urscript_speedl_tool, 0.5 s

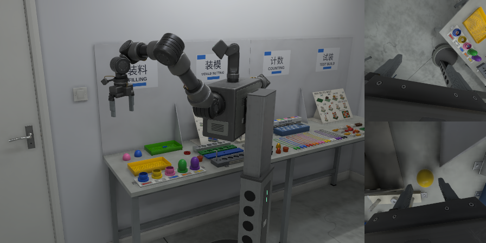R 558 794 2511, 0 100 0, 80 0 61, 64. L -273 373 1446, 0 100 0, 53 0 85, 110. Base. Camera 1660, 0 28 96, 100 0 0

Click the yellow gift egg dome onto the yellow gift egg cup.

speedl(in_tool([-0.002, 0.000, 0.022, 0.00, 0.00, -0.02]), a=5) # right
rq_move(107) # right
speedl(in_tool([0.000, 0.000, 0.000, 0.00, 0.00, 0.00]), a=5) # left
rq_move(0) # left
set_base([0.000, 0.000, 0.000])
